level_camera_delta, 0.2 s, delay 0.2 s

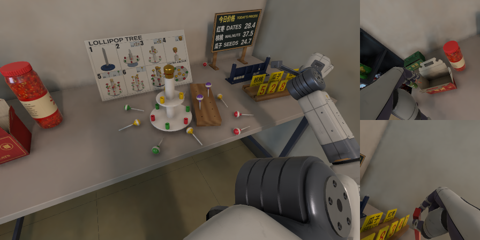R 475 297 615, 36 64 68, 57 -73 38, 4, tips 15 35 124, 15 63 125, 7 45 63, -10 43 56, -22 42 51. L -482 84 237, 0 100 0, 75 0 -66, 96, tips 15 12 123, 21 -106 124, 4 -106 125, -13 -107 122, -28 -104 102. Base. Head -48 42. Camera 477, 0 66 75, 100 0 0

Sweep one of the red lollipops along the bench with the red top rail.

R503458500509511514496t504538480i508462479m500500500r500499500l501500500 L500500500 B500500500 E501500
